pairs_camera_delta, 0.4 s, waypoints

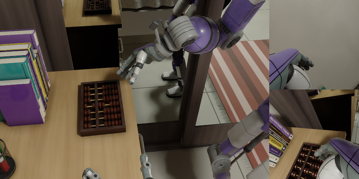R -27 -41 868, -60 80 2, -33 -27 91, 96, tips 15 -12 123, 21 106 124, 4 106 125, -12 106 122. L -31 147 521, -43 -70 57, 86 -12 50, 96, tips 15 12 123, 21 -106 124, 4 -106 125, -13 -107 122. Camera 704, 0 -73 -69

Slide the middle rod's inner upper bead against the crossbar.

done
